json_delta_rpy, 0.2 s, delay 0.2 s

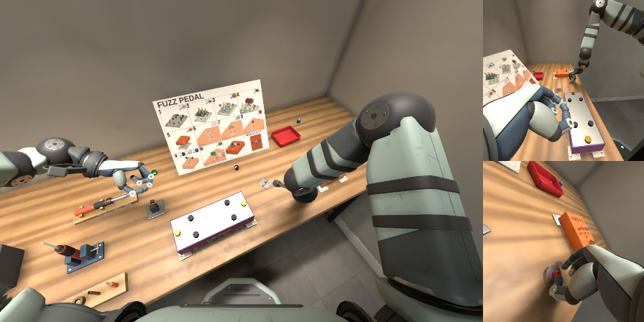R 462 -228 20, 0 -1 -100, 76 -65 0, 8, tips 14 25 90, 15 54 91, 5 37 61, -9 34 55. L 357 242 231, -56 -51 -66, -66 75 -1, 0, tips 14 -33 90, 17 -42 92, 6 -37 57, -8 -35 51. Base. Head 0 52. Camera 131 1 646, 62 0 -79, 0 -100 0

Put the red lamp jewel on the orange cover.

{"right": {"position": {"x": -0.1, "y": 0.0, "z": -1.1}, "grip": 0.14}}
